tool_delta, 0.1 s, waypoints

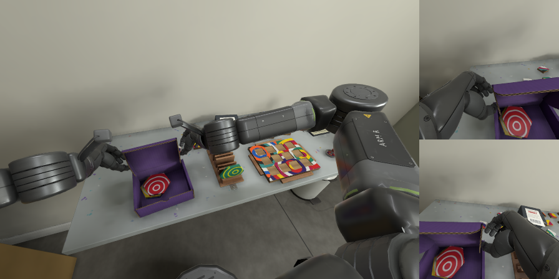R -84 389 369, -51 86 3, -3 -5 100, 20, tips 15 29 125, 22 64 125, 4 64 125, -12 64 122, -28 67 109. L -262 389 304, 33 89 32, 61 7 -79, 25, tips 15 -25 124, 21 -66 125, 4 -65 125, -12 -66 122, -28 -67 109. Base. Camera 547, 1 69 73, 100 -2 0

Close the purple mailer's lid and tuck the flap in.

R500499500500500500501t502500500i500500500m500500500r500500500l500500500 L500500500500500500499t501498500i500501500m500501500r500500500l500501500 B500500500
